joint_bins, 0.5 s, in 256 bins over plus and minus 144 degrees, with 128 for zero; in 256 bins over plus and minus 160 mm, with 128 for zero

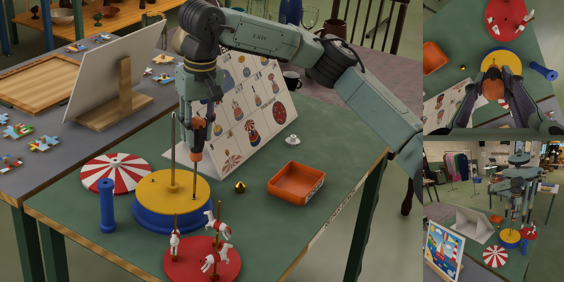R joints 13 111 -70 82 -70 111 -81, 666 276 224, 0 1 -100, 38 92 1, 31. Torso joints 618. Base. Camera -20 1034 835, 55 -65 -52, -74 -67 4

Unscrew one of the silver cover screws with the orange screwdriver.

127 128 129 127 127 129 84 46 128 128 128 128
